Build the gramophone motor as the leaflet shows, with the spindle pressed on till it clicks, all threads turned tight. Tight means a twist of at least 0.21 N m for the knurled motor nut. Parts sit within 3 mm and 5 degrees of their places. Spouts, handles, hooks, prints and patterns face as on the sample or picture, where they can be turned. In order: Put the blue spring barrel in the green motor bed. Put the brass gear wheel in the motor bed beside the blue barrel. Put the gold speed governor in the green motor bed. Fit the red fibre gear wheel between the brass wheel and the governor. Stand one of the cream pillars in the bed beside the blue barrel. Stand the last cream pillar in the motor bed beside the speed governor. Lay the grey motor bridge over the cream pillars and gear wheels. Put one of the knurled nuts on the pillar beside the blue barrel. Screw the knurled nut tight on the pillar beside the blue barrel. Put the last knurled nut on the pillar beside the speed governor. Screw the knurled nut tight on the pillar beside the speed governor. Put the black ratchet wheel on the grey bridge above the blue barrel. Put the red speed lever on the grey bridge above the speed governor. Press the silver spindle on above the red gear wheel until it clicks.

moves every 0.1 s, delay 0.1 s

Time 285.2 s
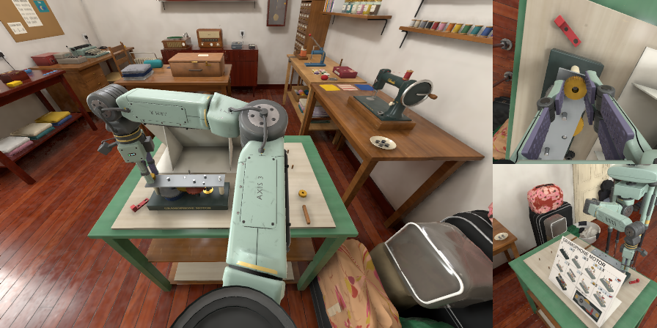C542 R420608355499600500500500600026e508551333

R498500500500554501500e498504502
R498500500500555501500
R498500501499555501500e499502501
R498500501499555501500e499503501
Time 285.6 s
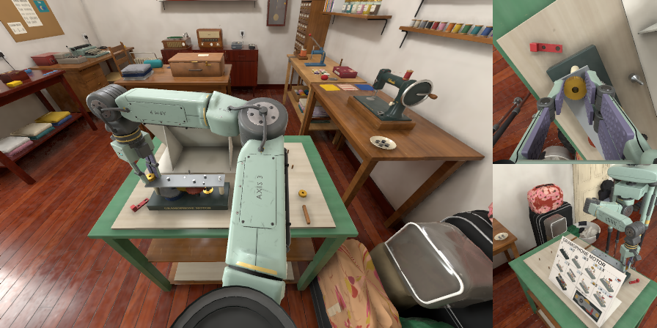C542 R420608355499600500571500570026e508551333

R498500501499555501500e499500500
R498500501500555501500e500503501
R499500501500556501500
R499500501500556501500e500499500
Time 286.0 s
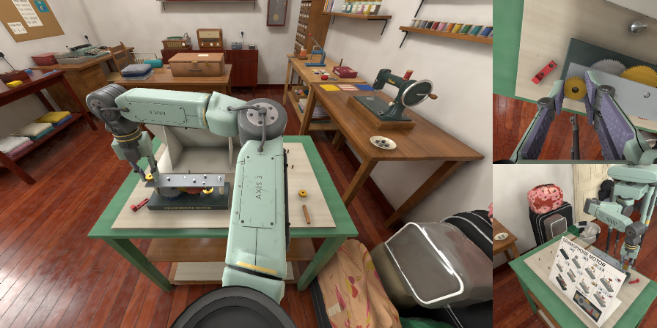C542 R420608355500600500600500509026e508551333

R499500501500555501500e500504502
R499500501499554501500
R499500501499555501500e500498499
R500500501500555501500e501503501
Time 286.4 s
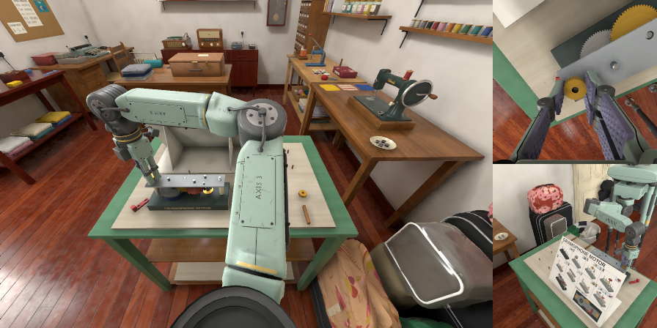C542 R420608355499600500570500429026e508551333

R500500501500555501500
R500500501500547501500
R500500501500537500510
hold
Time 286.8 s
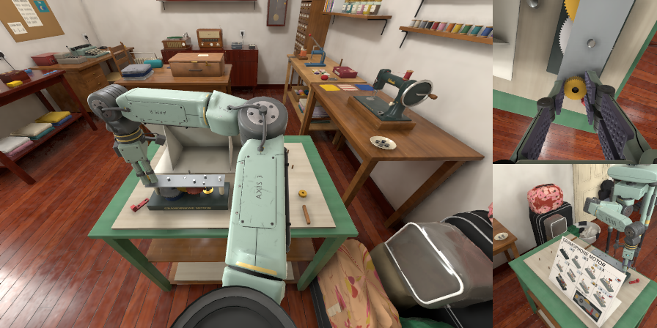C542 R420608355499600500520500402026e508549332

R500500501500500500500e500503501
R500500500500484500500e501508503
R500500500500472500500
R500500500501459500500
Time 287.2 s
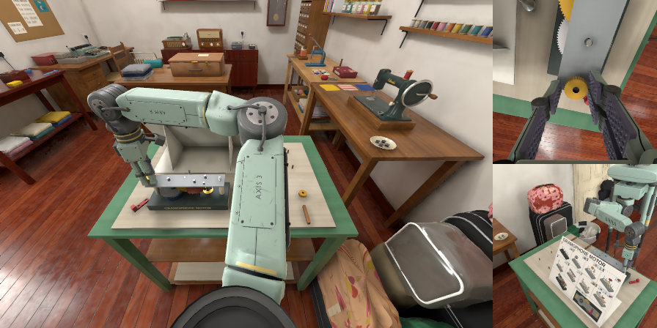C542 R420608355499600500536500407036e508552333

R499500500501449500500
R500500499501445500500
R500500500501444500500
R500500500500443500500
